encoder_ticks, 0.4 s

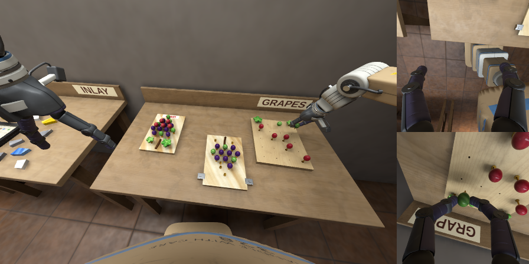R joints 103 46 -122 67 -55 1 17, 548 -487 102, 36 -13 -92, -9 98 -18, 17, tips 0 -16 146, 0 18 147. L joints 155 40 -116 128 -76 48 -97, 274 269 321, 0 0 -100, 0 -100 0, 126, tips 0 75 146, 0 -74 147. Torso joints 541. Base. Camera 98 -2 558, 66 0 -75, -1 -100 0
3221,2567,659,2809,1422,2062,2242,17,0,-16,146,0,18,147,3808,2501,733,3501,1183,2598,942,126,0,75,146,0,-74,147,541,0,0,2048

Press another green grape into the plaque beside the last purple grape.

3268,2588,686,3099,1363,1950,2402,2,0,-2,140,0,-3,138,3809,2501,733,3499,1182,2598,940,126,0,75,146,0,-74,147,540,0,0,2048
